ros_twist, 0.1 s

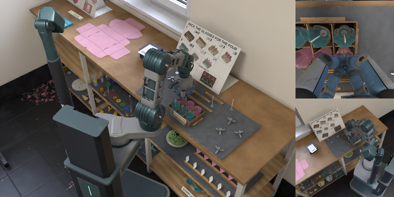R 458 -181 94, 3 2 -100, 92 38 4, 0, tips 0 -8 157, 8 0 158, 0 8 158, -8 0 158. Base. Camera -783 -666 1385, 62 35 -70, 46 -89 -4

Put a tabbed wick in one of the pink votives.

twist: {linear: {x: 0.000, y: 0.000, z: 0.000}, angular: {x: 0.00, y: 0.00, z: 0.00}}
gripper: {position: 0.000}
thumb: {thumb_x: 0.000, thumb_y: -0.072, thumb_z: 0.039}
index: {index_x: 0.113, index_y: 0.000, index_z: 0.067}
middle: {middle_x: 0.000, middle_y: 0.124, middle_z: 0.076}
ring: {ring_x: -0.109, ring_y: 0.000, ring_z: 0.069}
cmd_vel: {linear: {x: 0.000, y: 0.000}, angular: {z: 0.00}}
